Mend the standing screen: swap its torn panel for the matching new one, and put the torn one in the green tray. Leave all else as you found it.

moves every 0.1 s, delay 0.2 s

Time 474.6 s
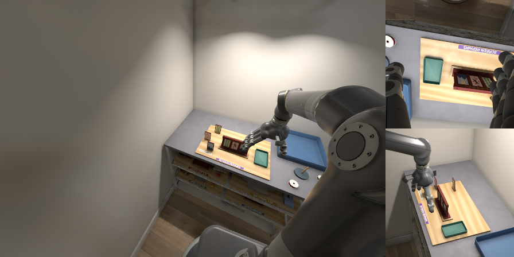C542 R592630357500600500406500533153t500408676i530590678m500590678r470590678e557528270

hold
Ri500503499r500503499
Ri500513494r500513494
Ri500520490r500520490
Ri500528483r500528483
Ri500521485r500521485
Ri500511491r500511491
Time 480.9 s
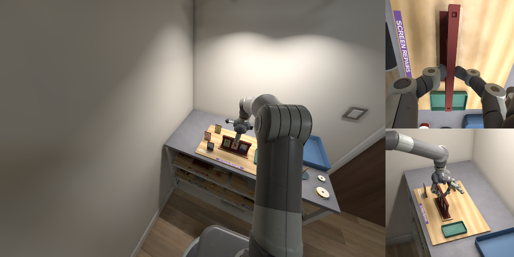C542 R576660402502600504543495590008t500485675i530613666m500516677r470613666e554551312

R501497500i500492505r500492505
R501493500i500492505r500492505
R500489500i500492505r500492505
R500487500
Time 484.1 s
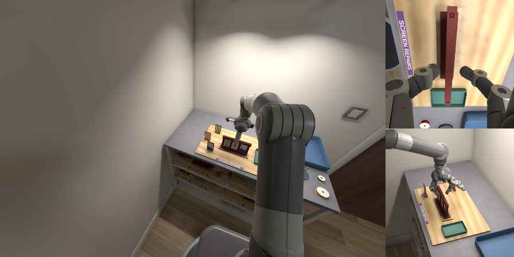C542 R576657402502600504543495590033t500471676i530622659m500527678r470625657e554550310

R500503500t500506500m500495500
Rt500506500m500495500
Rt500506500m500495500
Rt500506500m500495500
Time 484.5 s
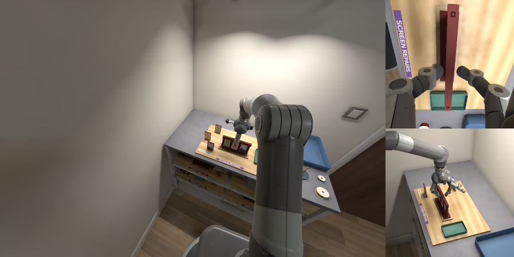C542 R576660402502600504543495590020t500478676i530622659m500521678r470625657e554551312

Rt500506500m500495500
Rt500501500m500495500
Rt500504498i500502498m500493497r500499501
Rt500511495i500499501m500483492r500495505
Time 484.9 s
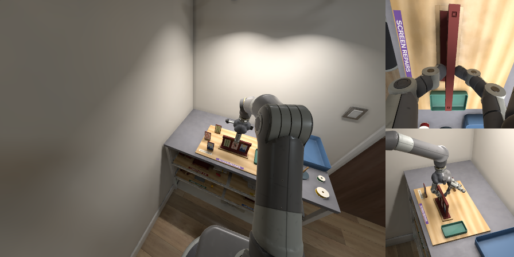C542 R576660402502600504543495590011t500483677i530622659m500517679r470625657e554551312

Rt500519491i500495504m500474487r500493506
R500497500t500520491i500492506m500473487r500492507
R500492500i500491506m500473487r500491507
R500489500i500492506r500493505
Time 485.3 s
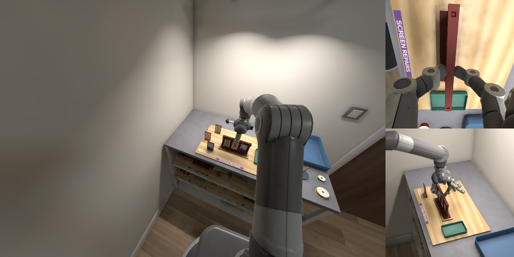C542 R576660402502600504543495590008t500484676i530618663m500515678r470618663e554551311

R500488500i500492505r500494504
R503483505i500492505r500495503
R506477512r500494503
R512482524i500494503r500494503
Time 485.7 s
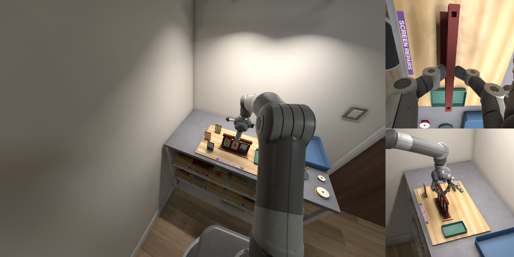C542 R576655403502600504543495590008t500484676i530607670m500515678r470610669e554550310

R518493538i500494503r500493504
R521510543i500495503r500493504
R518526538i500495502r500494503
R512539525
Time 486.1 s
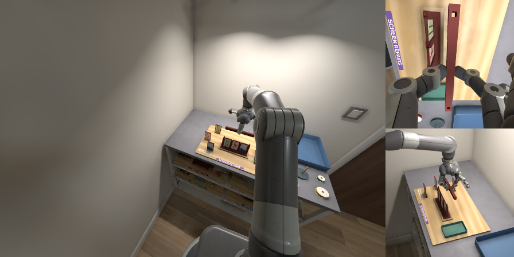C542 R582649415502600504544495590008t500485676i530600674m500515678r470602673e556557317

R505548512
R501552504i500498501r500497501
R500551500
R500542499
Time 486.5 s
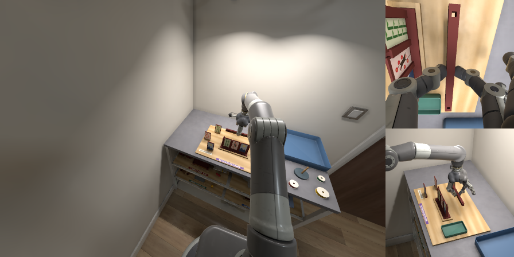C542 R587670424502600503543496590008t500485676i530596676m500515678r470596676e561576329

R500529500
R500517500
R500511499
R500506499
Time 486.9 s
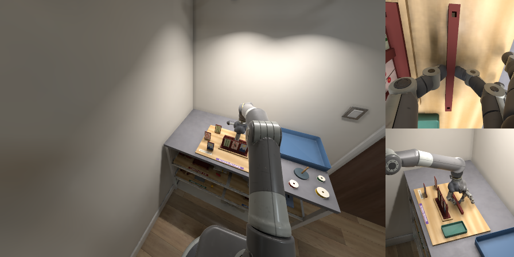C542 R587684424502600504543496590008t500485676i530594677m500515678r470594676e562581332

hold
hold
Rt500513494m500480491
Rt500504499m500494498
R500501500t500499500m500501500
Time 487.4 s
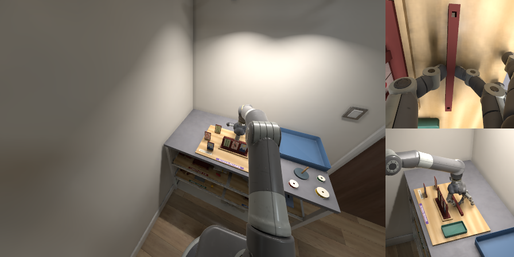C542 R587685424502600504543495590008t500484676i530594677m500515678r470594676e562581332

R500498500t500498500m500502500
R500488500t500496500m500502500
R500473500t500494500i500502499m500503500r500502499
R500458499t500492500i500516492m500506500r500515492
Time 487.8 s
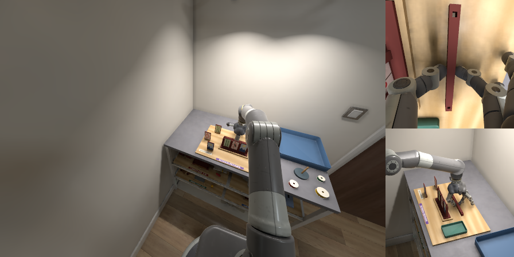C542 R586683424502600504543495590013t500482676i530594677m500519678r470594676e561580331

R498450495i500520489m500504500r500520489
R493450485i500517489r500520488
R487456474500500500500i500511492r500515489
R482469463501500499500i500511491r500510492
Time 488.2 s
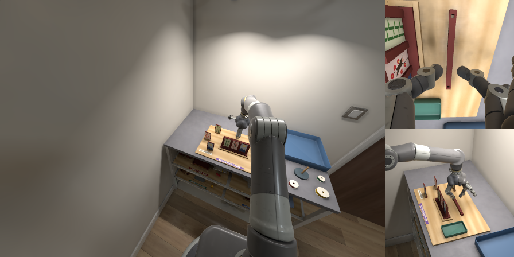C542 R585663421502600505543495590025t500475676i530612667m500523678r470613666e559569325

R480483457i500509493r500507494
R483497464500500500500i500506495
R489505477500500500500
R495506489r500501499
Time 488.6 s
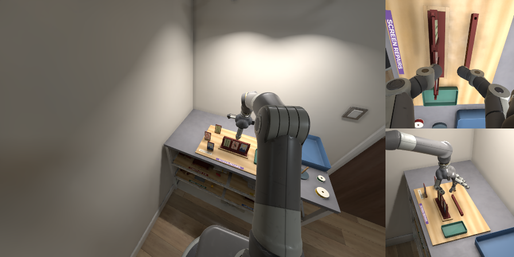C542 R578654407503600507543492590026t500474676i530623658m500523678r470623658e555553314

hold
hold
hold
R500507500t500504500m500495500
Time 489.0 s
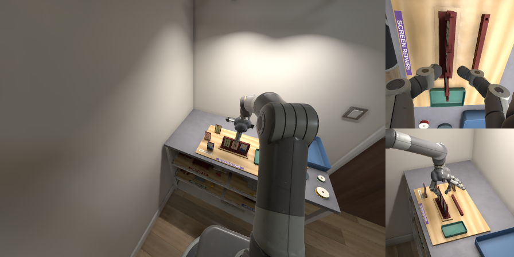C542 R576656402503600507543492590026t500474676i530625657m500523678r470624657e553549309

R500512500t500505500
R500515500t500505500m500495500
R500514500t500505500m500494500
R500511500t500505500m500494500
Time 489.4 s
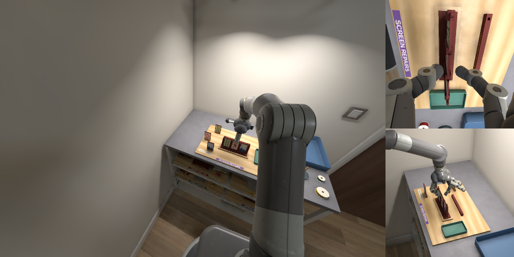C542 R576660402503600506543493590018t500478676i530625657m500519678r470624657e554550310

R500507500t500505500m500494500
Rt500505500m500494500
Rt500505500m500494500
Rt500505500m500495500
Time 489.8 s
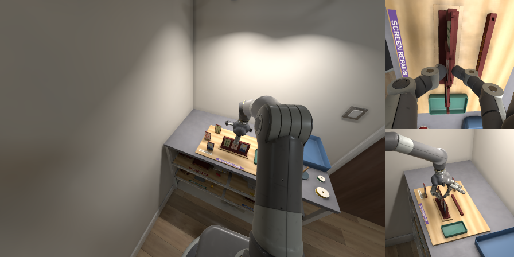C542 R576664402503600506543493590005t500484676i530625657m500512678r470624657e554551312

Rt500502500m500499499
Rt500503499i500499501m500493497r500499501
Rt500506497i500496504m500488494r500493506
Rt500509495i500492507m500484492
Ri500491507m500485493r500492506
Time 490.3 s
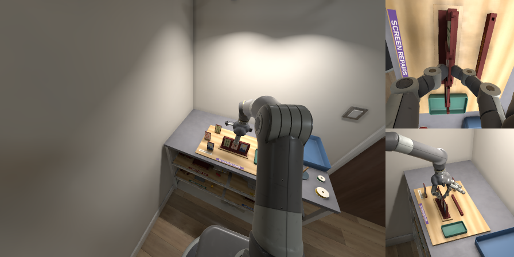C542 R576664402503600507543493590001t500486676i530624657m500510679r470624657e554551312

R500499500t500509496i500492506m500485493r500492506
R500494500i500492506r500492506
R500487499i500492505r500492505
R500477499i500492505r500492505
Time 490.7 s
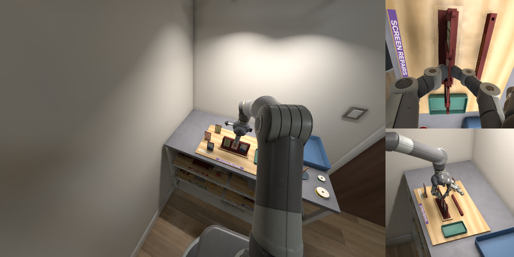C542 R576664402503600507543493590000t500487675i530615665m500509678r470615665e554551312

R500467500i500494504r500492505
R500456500i500493504r500492505
R501449499i500495503r500492504
R510449496502500499500
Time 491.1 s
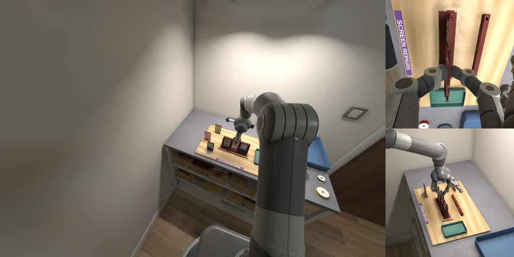C542 R576654402503600507543492590000t500487675i530606671m500509678r470605671e553548308

R522459492505500497500i500498501
R537481486508500496500m500485494r500497501
R548502482511500495500
R551515482512500495500
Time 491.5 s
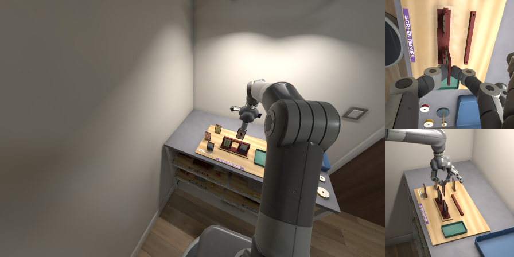C542 R583632400506599513543486589000t500487675i530601674m500509678r470597675e554540297

R549519482512500494500i500499500
R545525483512500494500
R542532484511500495500i500498501
R536540486510500495500i500497501
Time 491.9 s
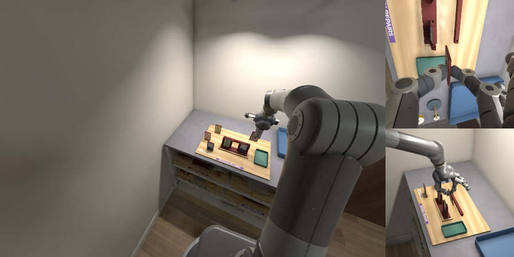C542 R602637393513595528541469586000t500487675i530599675m500508678r470595676e558536289

R529546489509500496500
R520547492507500497500
R513544495504500497500i500498501
R506532498502500498500
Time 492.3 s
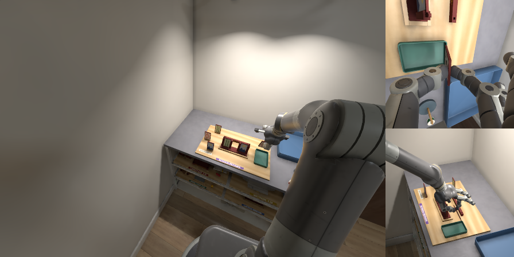C542 R618654388519589541539454580000t500487675i530596676m500508678r470595676e565536288

R501519499
R500508499
hold
hold
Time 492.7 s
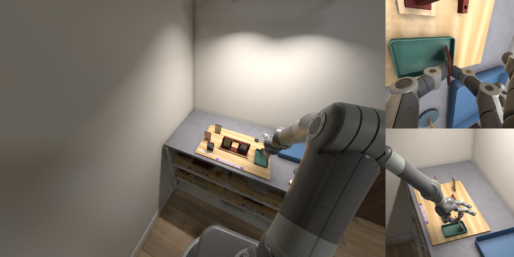C542 R622668386522587545537450578000t500487675i530594677m500508678r470595676e571540292

hold
R500501500t500505498m500492497
Rt500501500m500499500
Rt500498500m500501500
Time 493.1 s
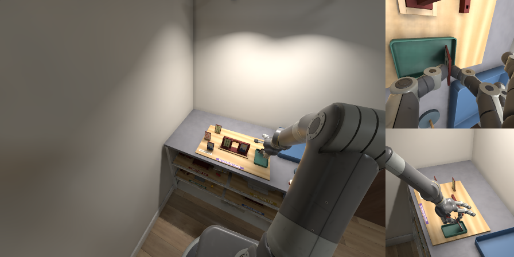C542 R622669386522587545537450578000t500487675i530594677m500508678r470595676e571541293

Rt500497500m500503500
Rt500496499m500503499
R500502499t500493500i500509496m500509500r500508496
R498509494t500495500i500517491m500507500r500517491
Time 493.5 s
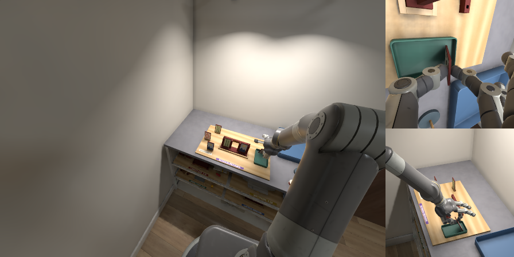C542 R622669386522587545537450578004t500484676i530594677m500511678r470595676e571541293

R495517487t500498501i500523486r500517490
R494522483i500519487r500516489
R493521482r500514490
R491510481i500506494r500510492
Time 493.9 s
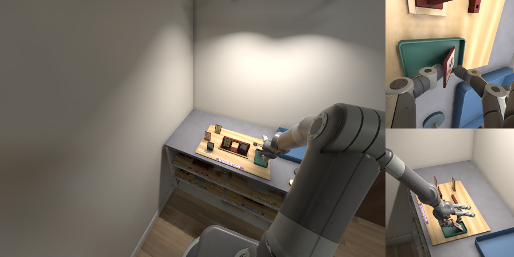C542 R620675381522587545537450578016t500479676i530617664m500518678r470613666e574542293

R491499481i500504496r500506495
R494496488i500504496
hold
Rt500499500i500505496
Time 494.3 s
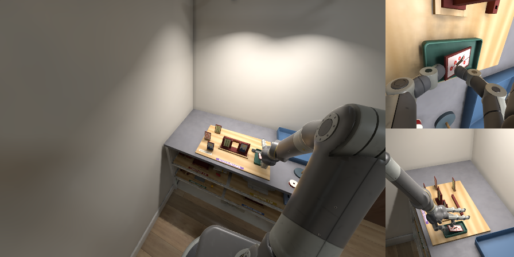C542 R617677374522586545537450578015t500480676i530620661m500518678r470621661e574540290

Ri500505496r500505496
R499497500t500496500m500503500
R496488502499500501500t500495500m500505500r500503497
R492478505498500501500
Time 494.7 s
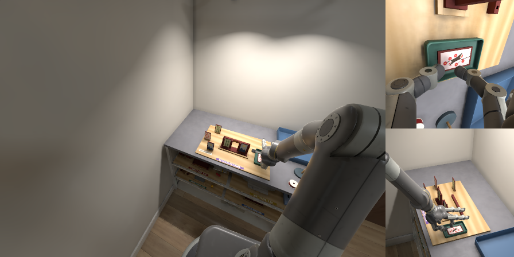C542 R617677374522587545537450578016t500479676i530624658m500518678r470623659e574540289

R482469511496500502500
R474463517493500503500e469491497
R469463521492500504500e472494499
R466466523492500504500e477498503
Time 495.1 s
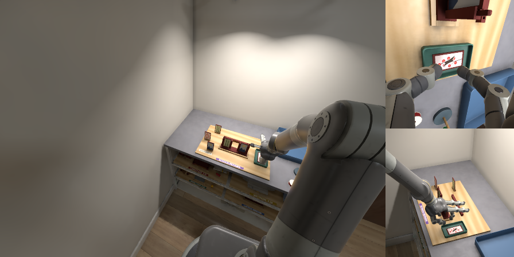C542 R611667378519589541538454580025t500475676i530623658m500523678r470624657e566536287

R460472526492500503500e481501507
R457478528493500503500e484504512
R456487529494500503500
R455493529495500502500
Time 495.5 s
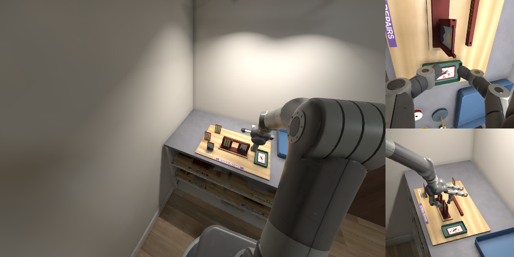C542 R595653388515594530541466585026t500474676i530623658m500523678r470624657e556535288

R453498529495500502500
R453499529496500502500
R453500529496500502500
R453500529496499502500
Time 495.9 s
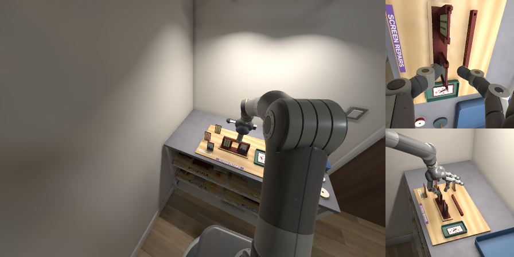C542 R572650402511597522542475587026t500474676i530623658m500523678r470625657e548541299

R453500530496499503500
R455501530496500502500
R455503529496500502500
R455506528497500502500
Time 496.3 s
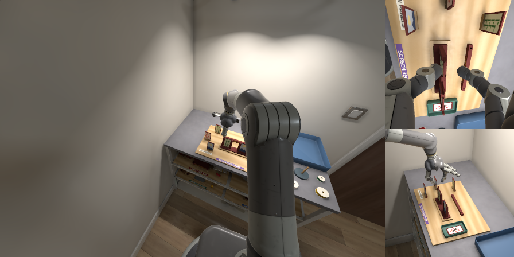C542 R554650413508598516542482589026t500474676i530623658m500523678r470625657e543547308

R459513525498500502500
R465520522
R475520516
R484516510
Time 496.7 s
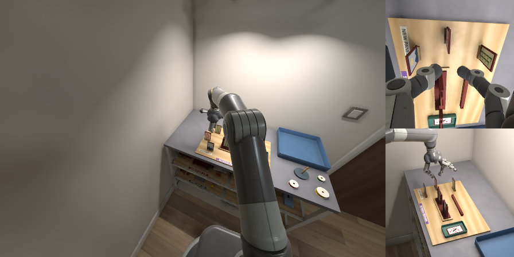C542 R536654425506599511543488589026t500474676i530623658m500523678r470625657e536561320

R493508504
hold
R501500500
hold
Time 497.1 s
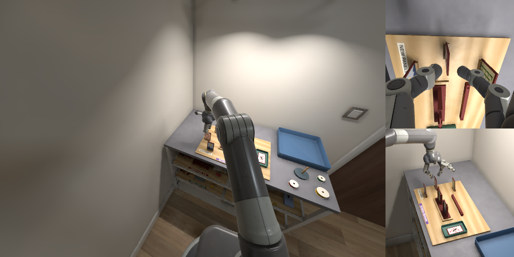C542 R529660429506599511543487589026t500474676i530623658m500523678r470625657e532568325

hold
hold
R500505500t500506500m500494500
R499512500
R499515500t500506500m500494500
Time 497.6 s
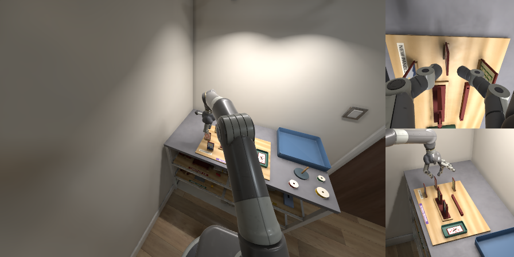C542 R529660429506599512543487589026t500474676i530623658m500523678r470625657e532568325

R500514500t500506500m500494500
R500510500t500506500m500494500
R500507500t500506500m500494500
Rt500506500m500494500
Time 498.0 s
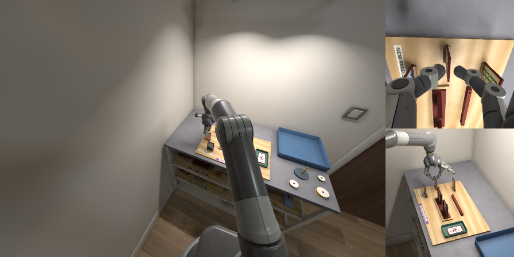C542 R529666429506599511543487589012t500481676i530623658m500516678r470625657e532570326

Rt500506500m500494500
Rt500502499m500497499
Rt500505497i500499500m500491495r500497503
Rt500508496i500495504m500486493r500493506
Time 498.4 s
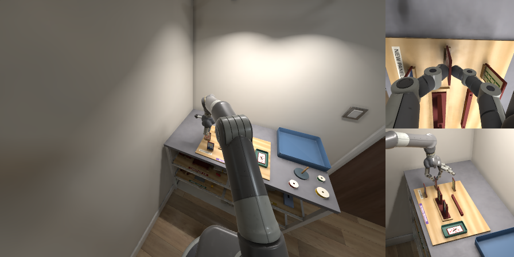C542 R529668429506599512543487589001t500487677i530623658m500511679r470625657e532571327

Rt500510496i500492506m500485493r500493506
Rt500510496i500493505r500492506
Ri500495503r500492506
R500498500i500499501m500485493r500492506
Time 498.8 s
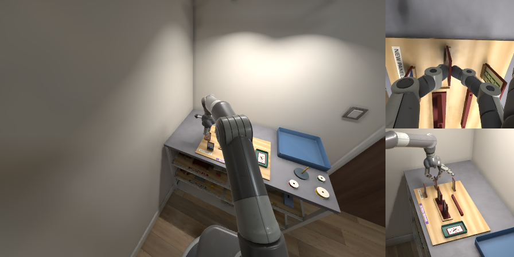C542 R529668429506599512543487589000t500488676i530613667m500510678r470618662e532571327

R500490500i500501499r500492505
R502479499r500492505
R508467496r500492505
R515459492499500500500r500492505
